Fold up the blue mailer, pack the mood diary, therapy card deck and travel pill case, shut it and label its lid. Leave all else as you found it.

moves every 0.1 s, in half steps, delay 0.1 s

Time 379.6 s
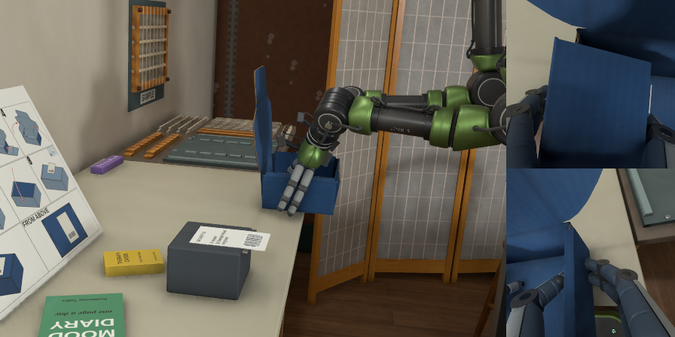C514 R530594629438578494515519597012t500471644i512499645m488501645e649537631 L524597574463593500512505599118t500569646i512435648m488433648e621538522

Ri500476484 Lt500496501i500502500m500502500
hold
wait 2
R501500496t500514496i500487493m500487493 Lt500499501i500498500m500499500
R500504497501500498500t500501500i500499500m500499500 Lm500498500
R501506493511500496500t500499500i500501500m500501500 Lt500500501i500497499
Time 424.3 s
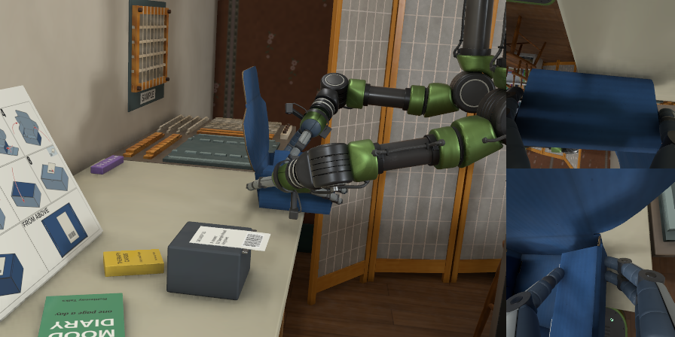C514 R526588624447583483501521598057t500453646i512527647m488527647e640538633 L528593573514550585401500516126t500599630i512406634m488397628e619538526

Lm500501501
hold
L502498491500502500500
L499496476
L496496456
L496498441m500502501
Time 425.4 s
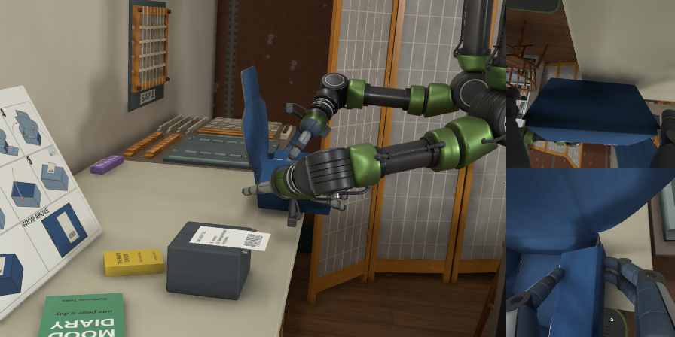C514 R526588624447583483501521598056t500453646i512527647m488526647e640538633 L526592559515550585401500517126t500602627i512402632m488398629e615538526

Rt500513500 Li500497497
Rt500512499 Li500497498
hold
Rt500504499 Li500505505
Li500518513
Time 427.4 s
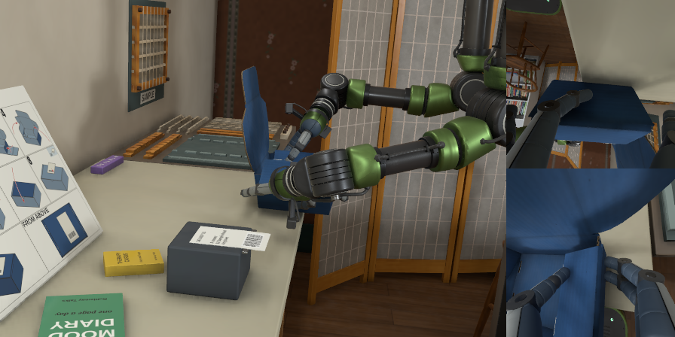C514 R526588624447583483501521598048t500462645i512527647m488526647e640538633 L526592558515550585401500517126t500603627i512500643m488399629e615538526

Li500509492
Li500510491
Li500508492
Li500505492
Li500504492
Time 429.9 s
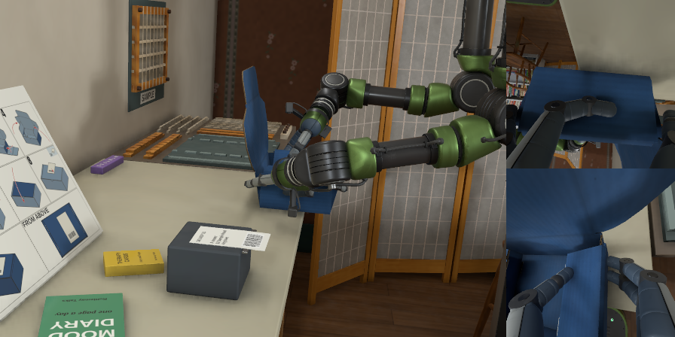C514 R526587624447583483501521598047t500466645i512530647m488530647e640538633 L528591573516550585402500518126t500603627i512518615m488399629e619538526

Li500501501
Rt500486499
Rt500481497
Rt500481497 Lt500482513i500500499m500503503
Rt500485497 L502498501t500482514m500510509
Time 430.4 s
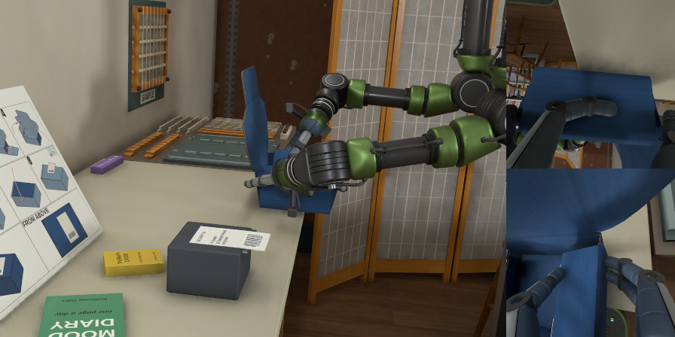C514 R526588625447583483501521598063t500448644i512528647m488528647e640538633 L528591573516550585402500518125t500601629i512519616m488398629e618538526

Rt500497500 Lt500483513i500499498
Rt500508502i500498500 Lt500483511i500498499m500510508
Lt500477512i500499500
Lt500478511
L503502505498502499500m499509506
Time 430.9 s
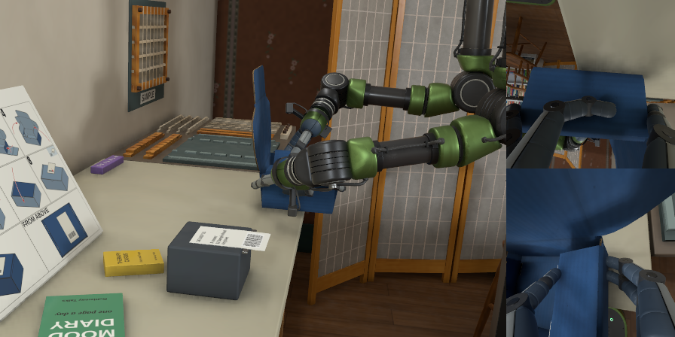C514 R526588625447583483501521598062t500450645i512529647m488529647e640538633 L527591572514550586401499517108t500584641i512518615m488401632e619538526

hold
hold
hold
R502500504498498499500t500514500i500488497m500489498 L508504506
R501500511t500528496i500478493m500479494
R501502511503500500500t500538491i500470489m500471490
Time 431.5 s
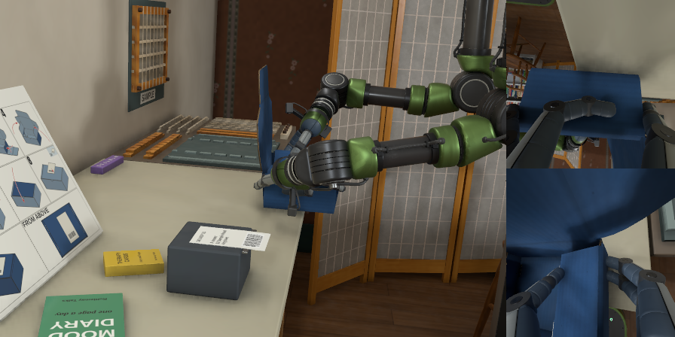C514 R526588626448583483501521598047t500462645i512525646m488526646e639538633 L527591572514550585401499517106t500581642i512518615m488400631e619538526

R499504504507502501500t500528492i500472489m500473489 L506502505
R501508496510504500500t500521493i500469489m500470489 Lm500511508
R501512488512506501500t500508498i500478494m500479494
R501514486513508503500t500498502i500486498m500487498
R501512486513508505500t500493503i500492499m500493500
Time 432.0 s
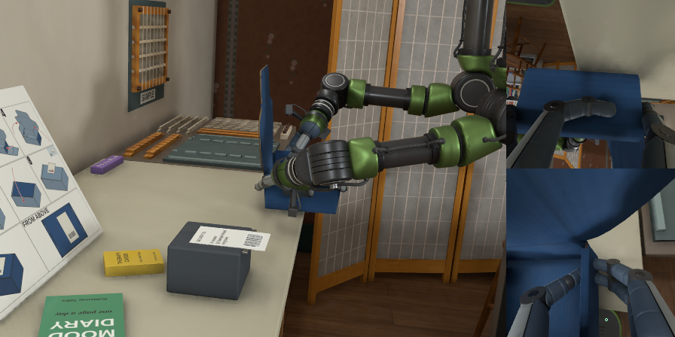C514 R526589627447584490504514599007t500486639i512510644m488511643e640538633 L527591571514550585401499516106t500580643i512518615m488398629e619538526

R501510486509506505500t500489504i500496500m500497501
Rt500489504i500497500m500498501
Rt500491503i500497500m500498501
Rt500494502i500497500m500498500
Rt500496500i500497499m500498499
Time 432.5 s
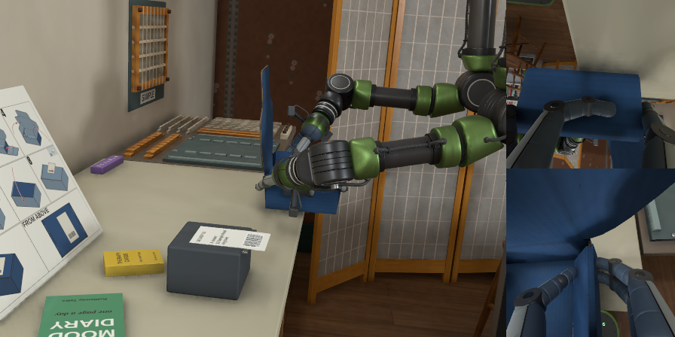C514 R526590626445583497508509599027t500471645i512515647m488516647e643538633 L527591571514550585401499516105t500580643i512518615m488398629e619538526

Rt500497500i500497499m500498499
hold
hold
Rt500499500
Ri500495499
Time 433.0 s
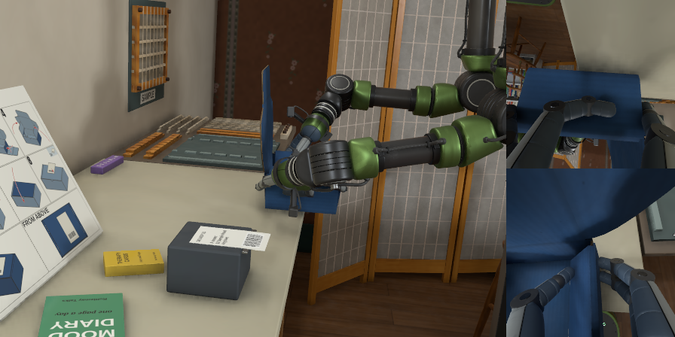C514 R525590626445583497507509599032t500468645i512517647m488518647e643538633 L527591572514550585401499516105t500580643i512518615m488398629e619538526

R500510497503504500500t500499500
R500516497509508502500i500496499
R499520494517508501500m500496500
R501524493521506499500t500499500
R501522493522502497500
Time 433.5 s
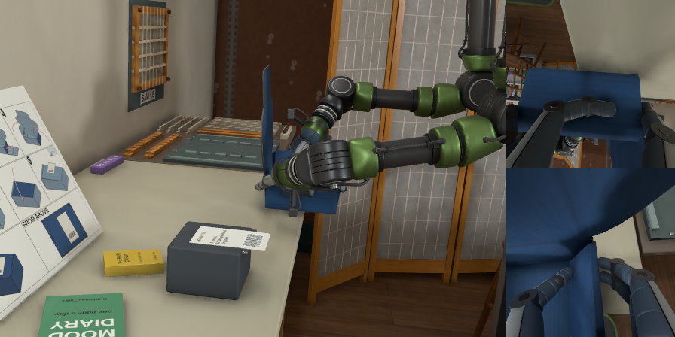C514 R525592626444583504511503599034t500467645i512518647m488519647e644537633 L527591572514550585401499516104t500579643i512518615m488399630e619538526

R501520496520500498500
hold
Rm500496499
R501506498503500500500
hold
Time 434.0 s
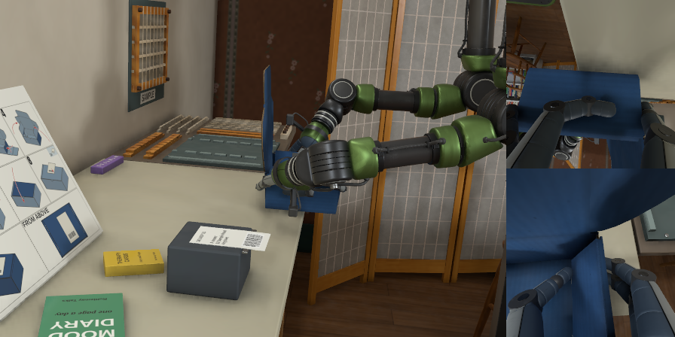C514 R525594626445583513512492599035t500466645i512519647m488519648e643537634 L527591572514550585401499517104t500579644i512518615m488399630e619538526

hold
hold
R501506498503500500500t500509498i500489497m500491497
R503506500506500499500t500521495i500481494m500483494
R503508500507500498500t500532488i500472488m500474488
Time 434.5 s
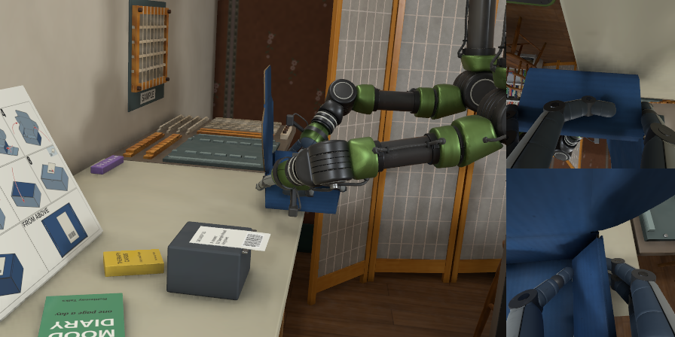C514 R525595626445582516512489599027t500473644i512517647m488517647e643537635 L527591572514550585401499517104t500579644i512518615m488399630e619538526

R503508500507498498500t500528488i500470486m500472486
R502506497501498498500t500519492i500467484m500470485
R504504495496498499500t500512495i500471487m500474488
R504502495487500500500
R504502495479500501500
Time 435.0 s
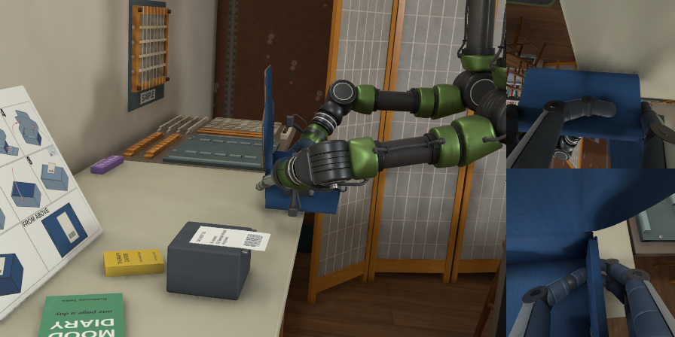C514 R525595628445582516512488599002t500489639i512510646m488509645e643537635 L527591572514550585401499517103t500579644i512518615m488399630e619538526

R502502497472498501500
R502500497468498502500t500514493
R502500497469498501500i500474487m500475487
R502500497470498502500
R502500497476498501500
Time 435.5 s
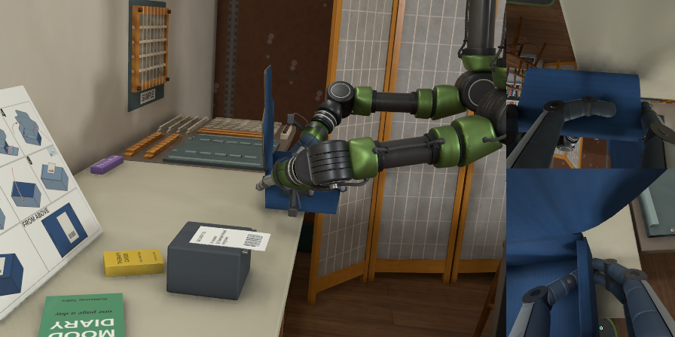C514 R525595628444583500512508599003t500488640i512508646m488509646e643538633 L527591572514550585401499517103t500579644i512518615m488399630e619538526

R502500494478500503500t500517491i500477488
hold
hold
hold
R501498493496498499500
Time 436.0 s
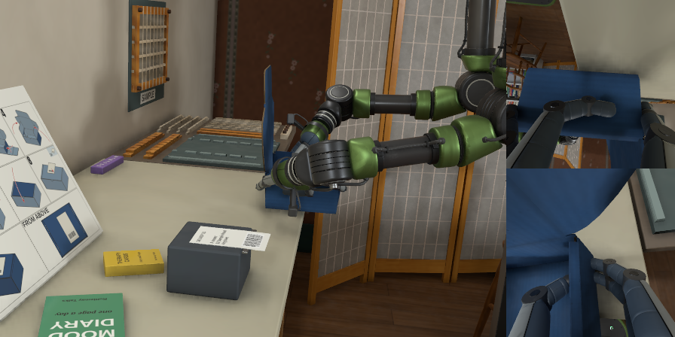C514 R525595628443582494512516598004t500487640i512507645m488509646e643538632 L527591572514550585401499517103t500579644i512518615m488399630e619538526

hold
hold
hold
Rt500518490i500478489 Lt500507496m500497497
Lt500517490m500495495
Lt500525483m500494495
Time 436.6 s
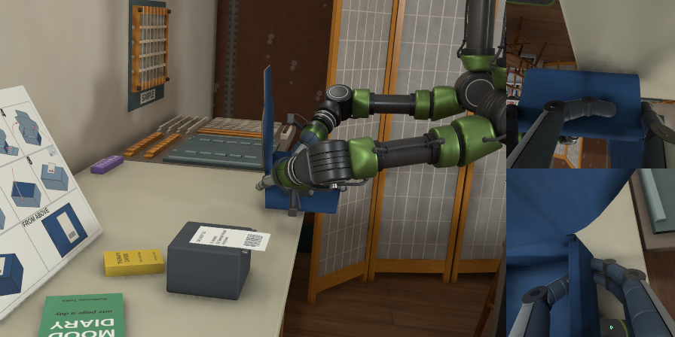C514 R525595628443582493511516598004t500487641i512506645m488508646e642538632 L527591572515550585401500517107t500582642i512518615m488397628e619538526

Rt500520489i500481490m500477488 Lt500521485m500496497
R502498497 Lt500502498i500501501
Lt500491507i500501503m500502502
Lt500488509m500504503
Li500500504m500504503
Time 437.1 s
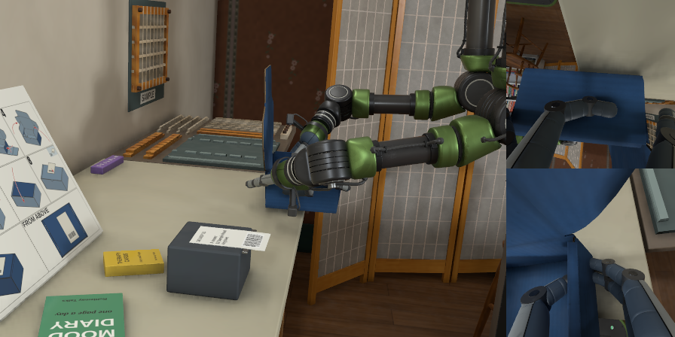C514 R525595628443582493511517598004t500486641i512506645m488508645e642538632 L527591572516550585402500518122t500595634i512519615m488393625e619538526

Lt500496503i500499504m500502502
Li500497503m500501501
Li500496501
Li500495500m500502502
Rt500521488i500482491 Li500495499
Li500495499m500503503
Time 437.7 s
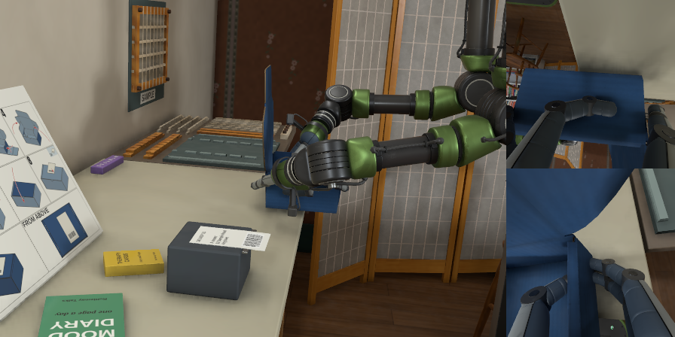C514 R525595628443582493511517598004t500486641i512506645m488508645e642538632 L528591573516550585402500518116t500590638i512518615m488395627e619538526

L506500502500498500500i500497501m500505505
L513500500500496500500i500500502m500507506
L517500498500494500500i500503503m500508507
L518500499500490500500i500507500m500505504
L514500501500488500500i500507499
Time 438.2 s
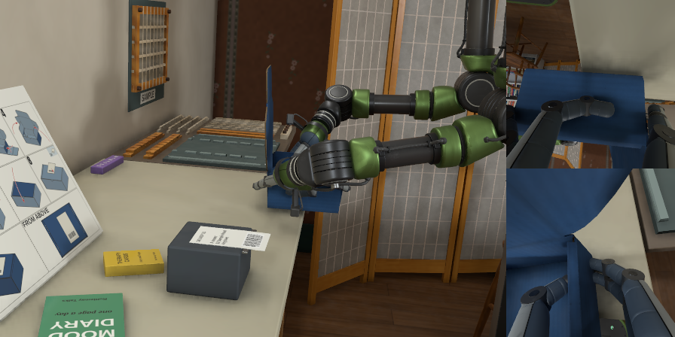C514 R525595628443582493511517598004t500486641i512506645m488508646e642538632 L529591572514550585401500516116t500590638i512517616m488397629e622538526

L510500503500484500500i500507498m500501501
L506498502499486502500
Li500496501m500499500
Lm500502502
Rt500521487i500483492 L502500501m500504503
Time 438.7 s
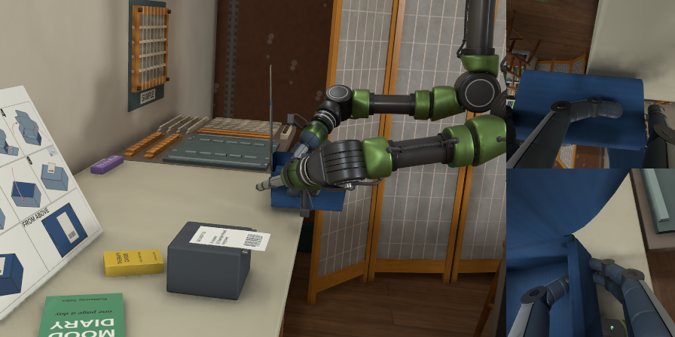C514 R525595628443582492511517598003t500486640i512505645m488508646e642538632 L531591572508551586400500509115t500590638i512522615m488394625e626537526

Lm500503503
Li500499500m500504503
Lt500495503i500499500m500504504
Lt500490506i500498501m500509508
Lm500515512
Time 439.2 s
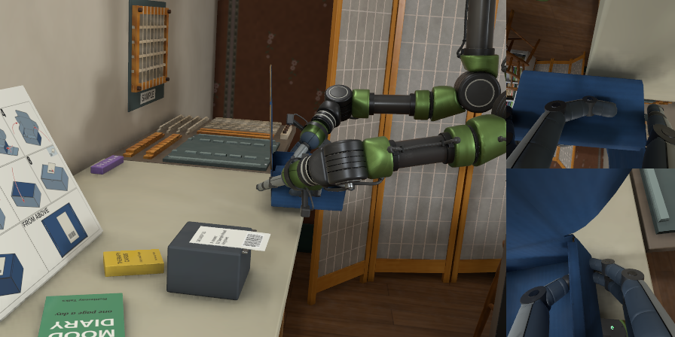C514 R525595628443582492511517598003t500486640i512505646m488508646e642538633 L531591572508551586400500509113t500586640i512519615m488395626e626537526

Lt500493503
Lt500490504
Lt500489505i500501500m500514511
hold
Lt500491504m500515512
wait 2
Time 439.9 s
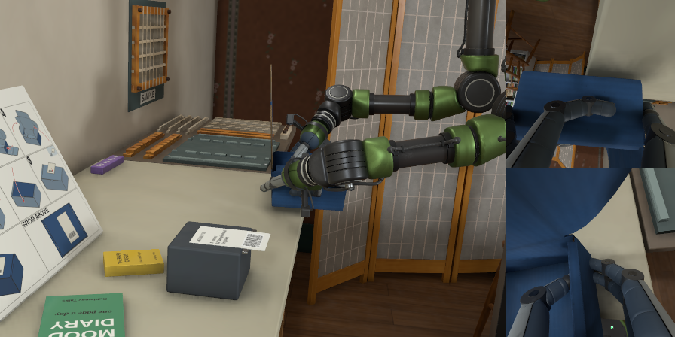C514 R525595628443582493511517598003t500486640i512505646m488508646e642538632 L531591572507551586400500509106t500580643i512518616m488395627e626537526

R502500497506500499500 L498502503500500500500
R502502497514500498500 L493506502500504500500
R504502495521502499500 L486510502500506500500
R504504495525502497500 L484510500500508500500
R504508495528500497500 L484512500500508500500
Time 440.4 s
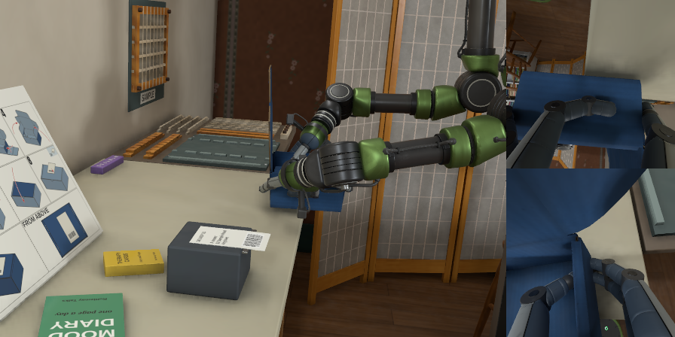C514 R525595628443582502512506599003t500487640i512506646m488508646e643537633 L529592572510550586401500512106t500580643i512518616m488395627e623538526

R504510495527500495500 L486510502500506500500
R502510497518500496500 L490506503
R504510498510500497500m500479489
hold
hold
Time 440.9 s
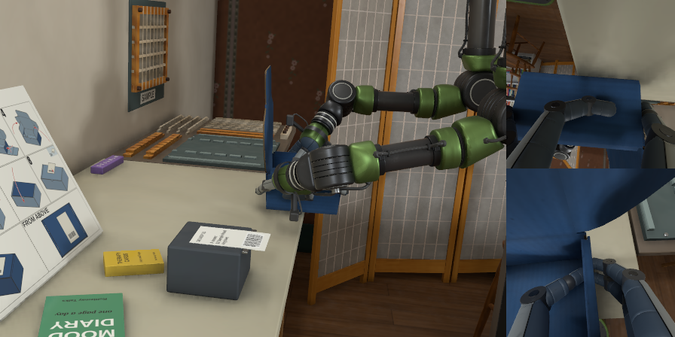C514 R525595627444582513512493599002t500488639i512507646m488507645e643537634 L527593572513550586401500515106t500579643i512518616m488395627e619538526

hold
R503510500499500504500
R503512500500500510500
R503514500500500516500
R503516500502500517500
R500516500501498518500
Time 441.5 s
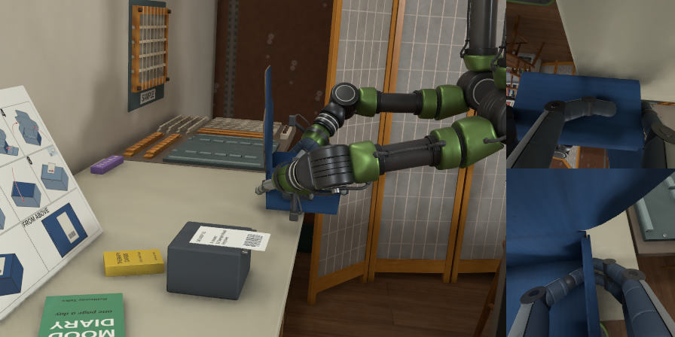C514 R525595627440579513513493599002t500488639i512507646m488507645e645537634 L527593572513550586401500515105t500579643i512518616m488395627e619538526

R500518500500498516500i500480490
R500518500500498516500
R499520502500500513500t500515494i500475486m500477488
hold
hold
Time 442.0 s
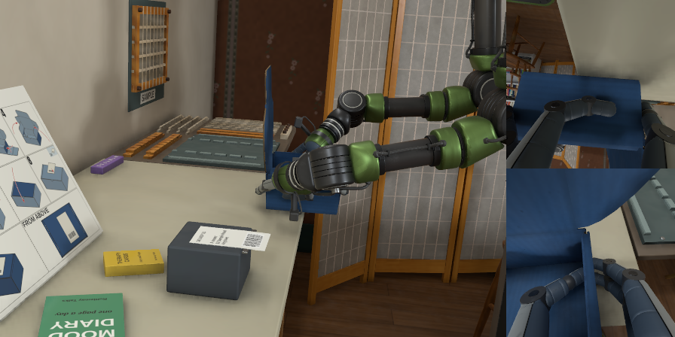C514 R525595627432572514514494599002t500488639i512507646m488507645e649536634 L527593572513550586401500515105t500579643i512518616m488395627e619538526

hold
hold
R498522499501498511500
R498524499500498516500
R498526499501496521500
R498528499501496524500
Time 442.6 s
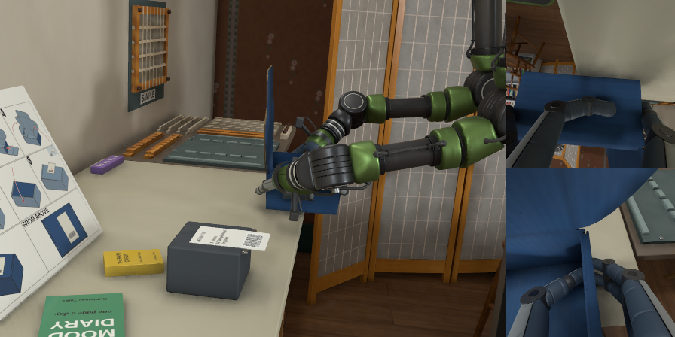C514 R525595628431570515515494599002t500487639i512506646m488506644e650536634 L527593572513550586401500515105t500579643i512518616m488396628e619538526

R498528499501496524500
L496504505
hold
hold
hold
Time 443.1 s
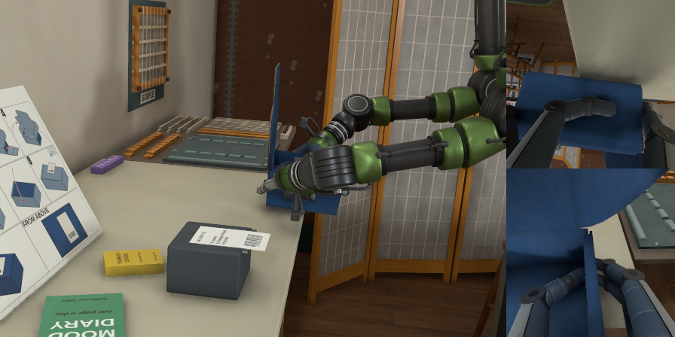C514 R525595628426566517513490599002t500487640i512507646m488506644e651536634 L528593572512550586401499515104t500579644i512518616m488396628e619538526

R494528498490502497500
R494524498488502486500
R495518496487502477500
R498508496492496481500
R501502496498496480500
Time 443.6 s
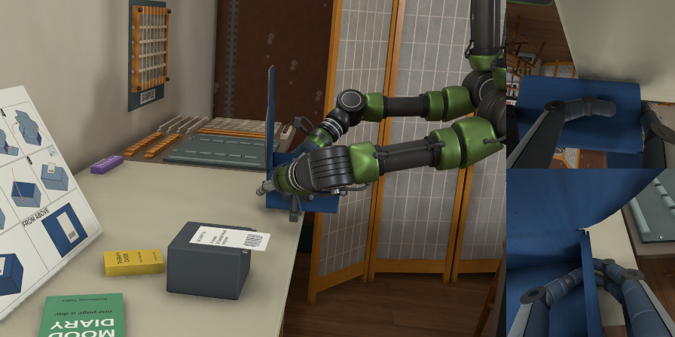C514 R525596628435574515515493599002t500486640i512506646m488506644e649537634 L527594572513550586401500515103t500577644i512518616m488397629e619538526

R502500497498498480500
R502500497497498485500
hold
Rt500518491
hold
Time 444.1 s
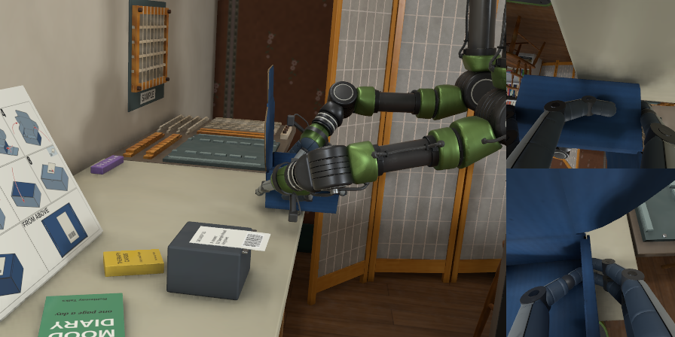C514 R525595628443581513513493599003t500486640i512506646m488506645e644537634 L527594572513550585401500515103t500577644i512518616m488397629e619538526

hold
R502502494t500509496i500488494m500488494
R503502492t500500501i500499500m500499500
R503500490t500498500i500501500m500501500
R501500488t500497501i500502500m500502500
Rt500496500i500502499m500502499
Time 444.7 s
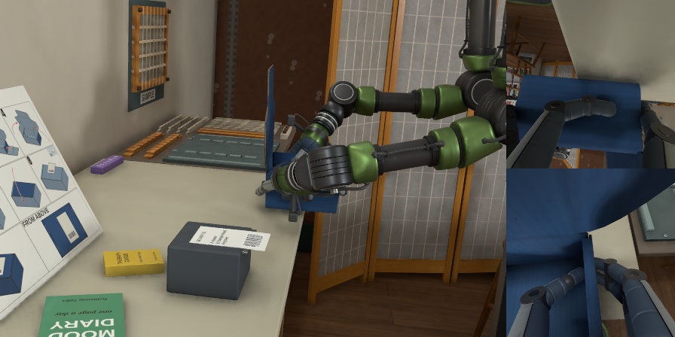C514 R525595627443581512513494599010t500484641i512511647m488511647e644537634 L527594572513550586401500515103t500577644i512518616m488397629e619538526

R502502491500500500500t500494502i500506499m500506499
Rt500493503i500510499m500510499
Rt500495503i500510498m500510498
Rt500498503i500508498m500508499
Lt500495502m500510508
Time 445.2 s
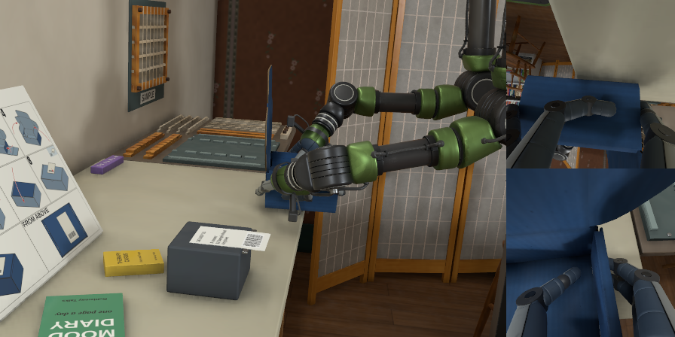C514 R525595626443581513513494599030t500477644i512524646m488524646e644537634 L527594572513550585401500515101t500577644i512518616m488400632e619538526

hold
Lm500509506
Ri500497500m500499500
Ri500496501m500498500
Ri500495501m500497500
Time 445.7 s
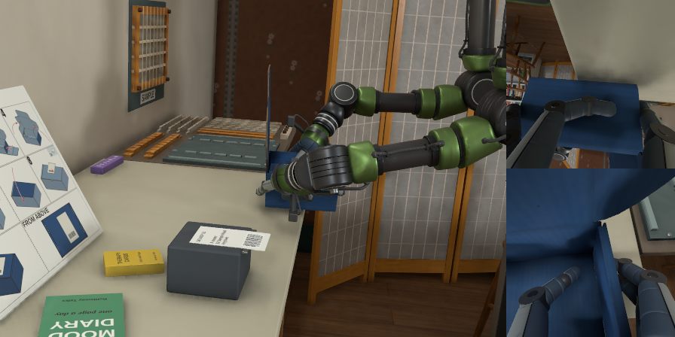C514 R525595626443581512512494599032t500477645i512526646m488527646e644537634 L527594572513550585401500515100t500576645i512518616m488401632e619538526

Ri500495501m500496500
Rt500494500i500501500m500502500 Lt500497502m500507505
R503498500500500497500t500485500i500512500m500512500 L501498498t500499501m500502502
R506498499501500493500t500478500i500523499m500524500 L502498491t500501500i500499500m500500501
R508496499500500487500t500474500i500534498m500527500 L502492471t500501499i500498501m500501500
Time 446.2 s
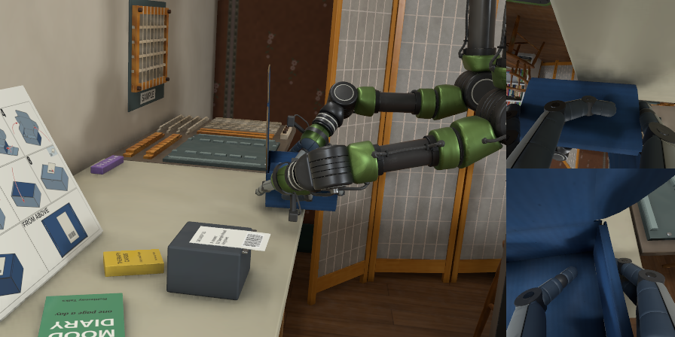C514 R525595626444582512512493599052t500465645i512534647m488535647e644537634 L527594572513550586401500515101t500577645i512518616m488400631e619538526

R513494500499500482500t500472500i500530499m500533498 L504486447t500503498i500497501m500501501
R516492500499498476500t500473500i500525500m500526499 L504478427t500504498i500496502
R517492501499498472500m500516500 L504474414t500510494i500479516m500499499
R517492498499498472500 L504470417t500517488i500448528m500498498
R514494498500498474500i500501500 L504470427t500522484i500436529m500498497
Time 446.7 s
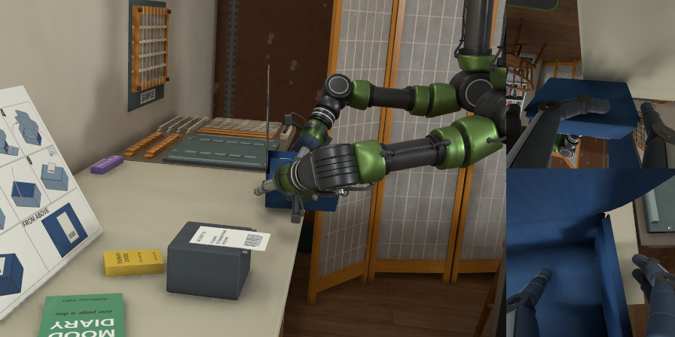C514 R528594626458590511510492599121t500431646i512569647m488569646e639538635 L527589558512550586401500514120t500587639i512500631m488400631e618538527

R511496499m500499500 L504478452i500422512
R507496501499500492500 Li500435493m500498498
Li500449484
Li500466482
hold
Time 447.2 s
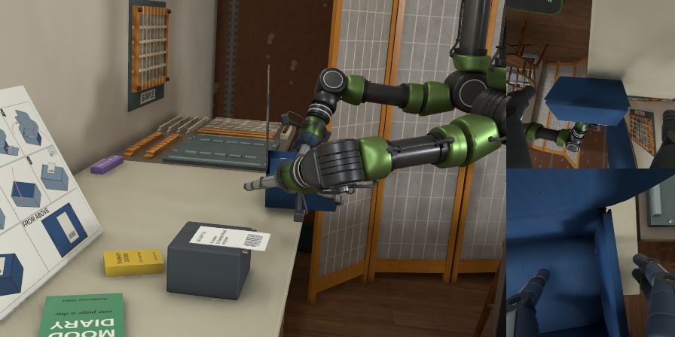C514 R529594625465593511509492599121t500430646i512568647m488568646e637538635 L527587552512550586401500514126t500603627i512407636m488397628e618538527

hold
L513478490504514518500t500492506i500508505m500509506
L525458481506530535500t500487509i500513508m500514509
L531444476506542553500t500487509
R502502501 L532444479504548559500t500489508i500510506m500511507
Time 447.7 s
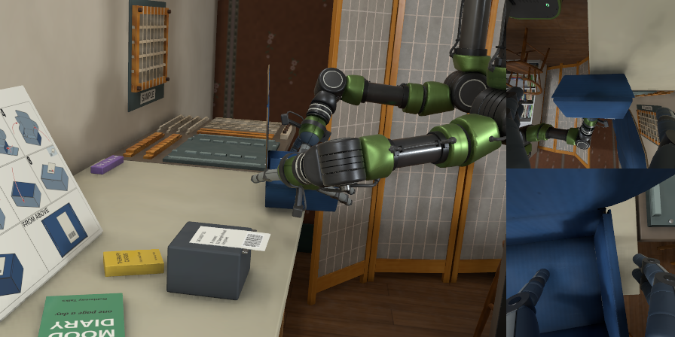C514 R529594625465593511509492599121t500430646i512568647m488568646e637538635 L530582550516550585405485526126t500593634i512410637m488409636e617538527

R499510507500498500500 L528444484501550564500t500488508i500512507m500510506
R497518513 L523444487498552567500t500488508i500512508m500513508
R497520513 L512442497491550569500t500487507i500511507m500512507
R501520508500498500500 L503442510488548570500t500488505i500510505m500511506
R502518504 L491446524484544572500t500488502i500512502m500510503
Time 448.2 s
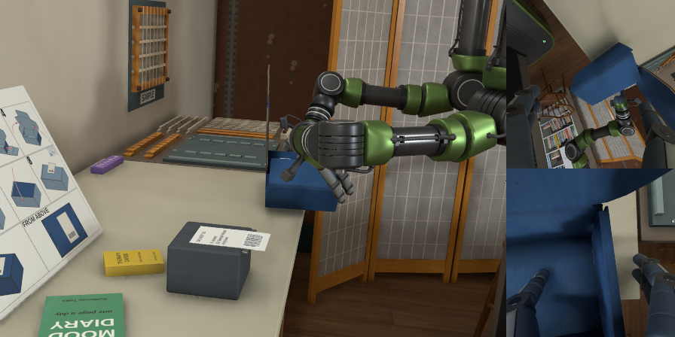C514 R529597627465593510508492599121t500430646i512568647m488568646e636538634 L534570547518561577437447557126t500575645i512424646m488424645e615538526

R503516502 L484452533482540572500t500493501i500505501m500510502
R504516501t500501500 L478462541477536571500t500496500i500505500m500506501
L474472546474532571500t500497501
R503514500 L476486553472528575500t500489502i500509502m500506502
Rt500502501 L480500555469522575500t500497500i500501500m500501500
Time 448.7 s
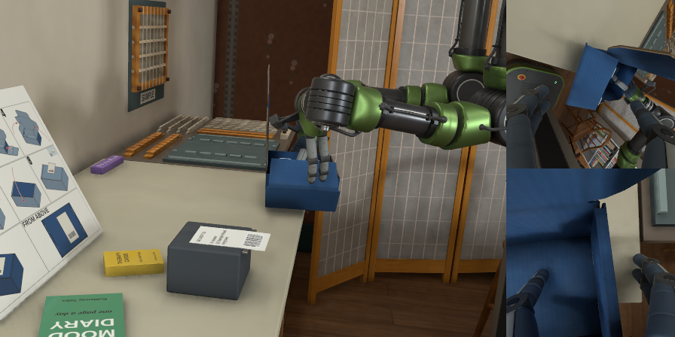C514 R529598627464593508508495600122t500429645i512568647m488568646e636538634 L530564554502577564482437576117t500567646i512433647m488433647e614538526

L485512554468518577500t500492501i500506501m500507501
L487520556468512574500t500506499i500498499m500498499
Rt500503501 L486530560470508568500t500505499i500498499m500498499
L485538562473504557500
L487560549482502539500
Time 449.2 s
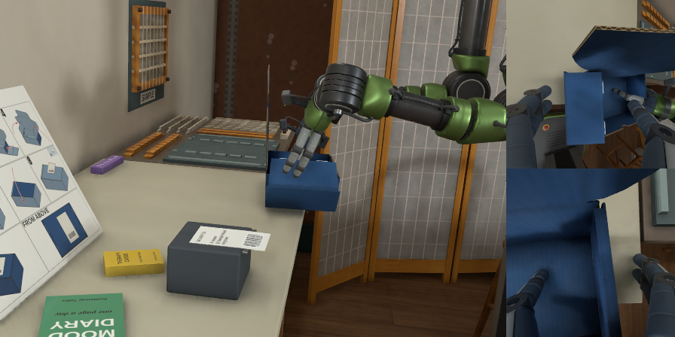C514 R529598627464593507508496600122t500429645i512568647m488568646e636538634 L525568568463581546522459589115t500566646i512435647m488435647e627537526

Rt500503502 L491578531
L495582519
Rt500504502 L498572519
L499546524
L501522531
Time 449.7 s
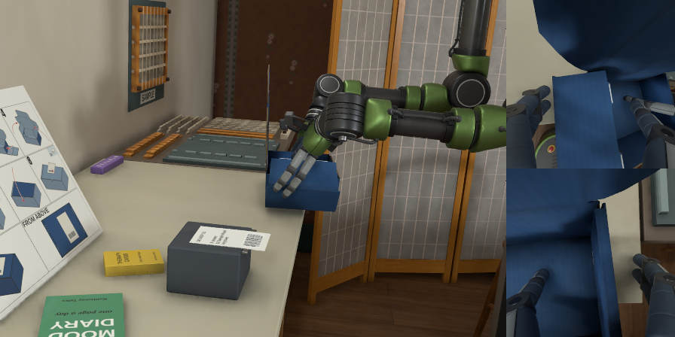C514 R529597627464593507508496600121t500430646i512568647m488568646e636538634 L524583573456579544526464590116t500567646i512434647m488434647e629537524

L501498534
L501484534
Rt500504501 L501478534
L501478534
L501480534
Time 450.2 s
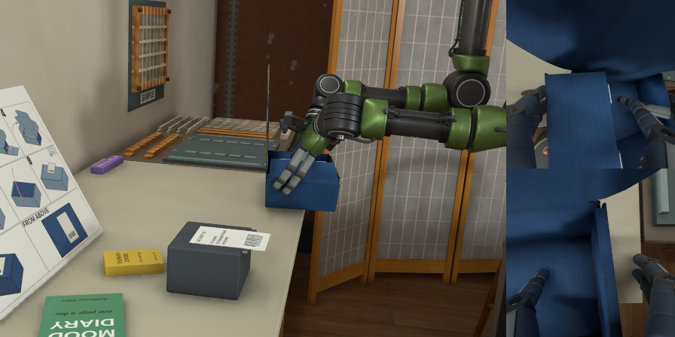C514 R529598627464593507508496600121t500430645i512568647m488568646e636538634 L524581580456579543525464590116t500567646i512433646m488434647e628537523

L502484532
L502490527
L501494521i500502501
hold
hold
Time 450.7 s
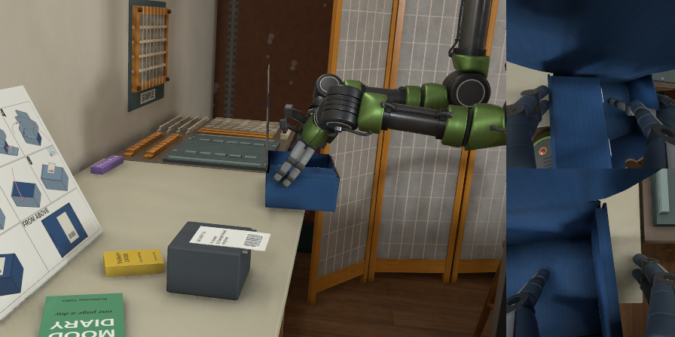C514 R529598627464593507508496600121t500430645i512568647m488568646e636538634 L524579586456579544525464590117t500567646i512433646m488433647e627537522

Li500503501
hold
Rt500505502 Lm500502500
hold
Lt500492500i500501500m500501500
L501502496t500489500i500499500m500500501
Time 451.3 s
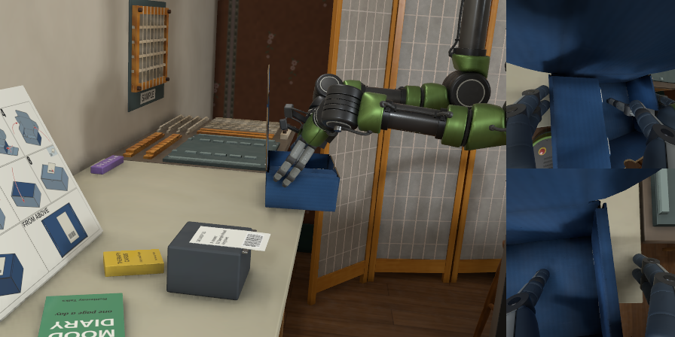C514 R529597627464593507508496600121t500430645i512568647m488568646e636538634 L524579586456579544525464590115t500566646i512433647m488433646e627537522

L501502493t500489500
L500504490t500489499
L499504489t500489500m500500499
L499506489t500489500m500499500
L496506489t500488500m500499500
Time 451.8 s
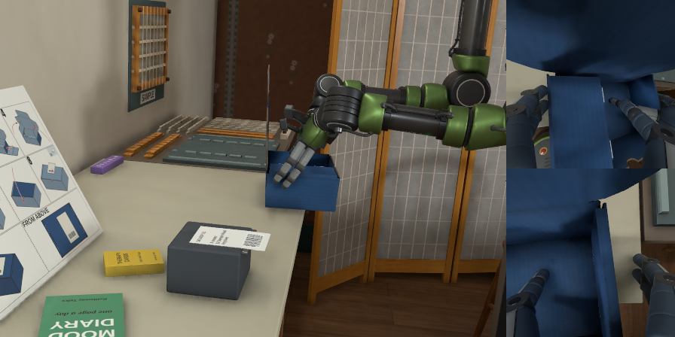C514 R529598627464593507508496600121t500430645i512568647m488568646e636538634 L524579584456579544525464590101t500549645i512432647m488433647e627537522

L497506490t500488500
L496504489t500488500
L496504489t500488500
L496506489t500498500i500504501m500503501
L497508490497498500500t500489497i500514503m500513503
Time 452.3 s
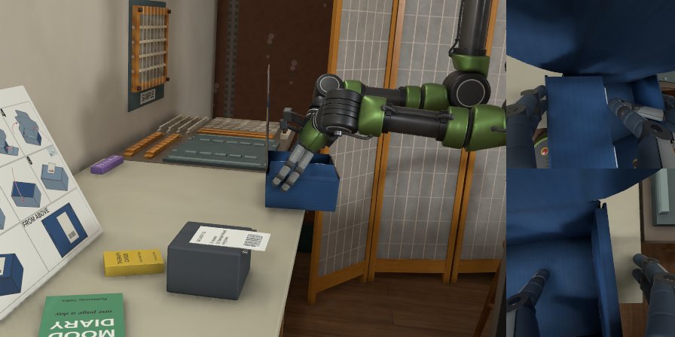C514 R529598627464593507508496600121t500430645i512568647m488568646e636538634 L523580582456579544525464590085t500533646i512431646m488432647e627537523

L496508489t500478492i500527504m500525504
L495510491494498501500t500469487i500533503m500531502
L493512492493496499500t500476490m500525501
Rt500505501 L494514495490494500500t500473489i500533499m500529498
Rt500505501 L494518498487492500500t500475490i500534499
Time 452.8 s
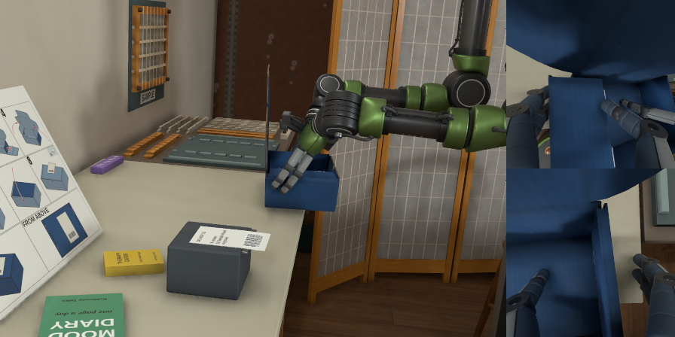C514 R529597627464593507508496600120t500431646i512568647m488568646e636538634 L522583579455581539523469592063t500523642i512441648m488445649e627537523

L494522498485490503500
L492526497482488504500t500474489i500530499m500524499
L494534495479486504500i500528499m500522499
L491540495476486501500t500471488i500530498m500525498
L491546495473484502500
